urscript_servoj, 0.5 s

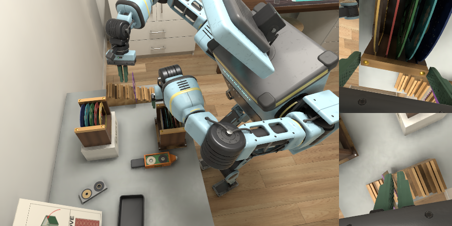R joints -17 126 47 103 -59 65 -28, 522 -290 189, 14 27 -95, 89 -46 -1, 8. L joints 131 0 -94 96 103 -73 168, 387 -128 130, -5 -19 -98, 96 -28 1, 110. Torso joints 380. Base. Camera 637 399 860, -26 -53 -81, -91 42 1
servoj([-0.2891, 2.1920, 0.8231, 1.7980, -1.0243, 1.1352, -0.4814]) # right
rq_move(237) # right
servoj([2.2865, -0.0072, -1.6471, 1.6707, 1.8055, -1.2779, 2.9387]) # left
rq_move(0) # left
set_torso([0.380])
set_base([0.000, 0.000, 0.0000])

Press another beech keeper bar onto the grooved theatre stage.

servoj([-0.2824, 2.1914, 0.8253, 1.7979, -1.0225, 1.1402, -0.4805]) # right
rq_move(236) # right
servoj([2.3997, 0.0084, -1.5467, 1.6769, 1.9218, -1.3660, 2.9526]) # left
set_torso([0.378])
